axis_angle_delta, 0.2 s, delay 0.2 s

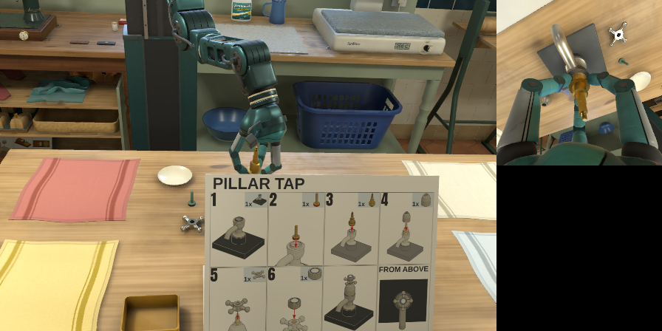R 578 178 148, -1 -9 -100, -86 -51 6, 29, tips 0 -23 152, 20 12 152, -19 11 152. Base. Camera 1394 -32 716, -81 19 -55, 19 98 7

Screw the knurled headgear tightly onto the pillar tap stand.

position: -0.1 0.0 0.0; rotation: -0.01 0.00 1.00 38.8; gripper: 3.4; thumb: 0.0 -0.3 0.0; index: 0.2 0.1 0.0; middle: -0.3 0.1 0.0
